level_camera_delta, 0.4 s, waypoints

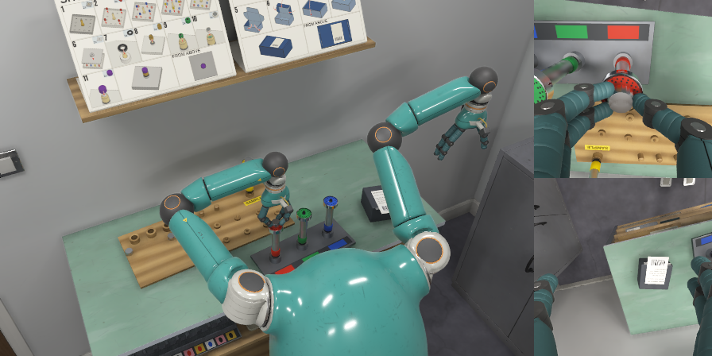R 568 970 1204, 0 100 0, -97 0 -26, 126, tips 0 -75 146, 12 74 147, -12 74 147. L 15 1178 1112, 0 100 2, -88 1 -48, 17, tips 0 17 145, 12 -16 146, -12 -17 146. Base. Camera 1376, -1 67 74, 100 1 0

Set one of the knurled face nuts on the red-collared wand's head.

R500500500 L500501500500487500504t500503500i500498500m500498500 B500500500
